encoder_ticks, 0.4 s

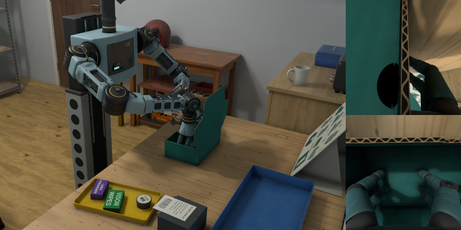R joints 67 19 -81 73 69 -84 -38, 517 -69 17, 0 0 -100, -3 100 0, 62, tips 19 -43 131, 19 35 131, -19 40 131, -19 -40 131. L joints 38 29 -66 105 4 -77 -21, 540 88 39, 71 3 -70, -4 100 1, 3, tips 18 6 130, 19 -13 128, -19 -14 130, -19 7 131. Torso joints 639. Base. Camera 1129 -1274 798, -45 79 -42, 86 51 3
2805,2261,1123,2881,2828,1091,1618,62,19,-43,131,19,35,131,-19,40,131,-19,-40,131,2476,2377,1300,3246,2088,1167,1810,3,18,6,130,19,-13,128,-19,-14,130,-19,7,131,639,0,0,2048

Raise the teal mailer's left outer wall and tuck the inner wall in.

2800,2255,1118,2867,2827,1098,1613,68,19,-42,131,19,42,131,-19,41,132,-19,-42,132,2448,2385,1274,3243,1991,1212,1860,0,20,1,128,19,-3,124,-19,-2,125,-19,-1,126,637,0,0,2048
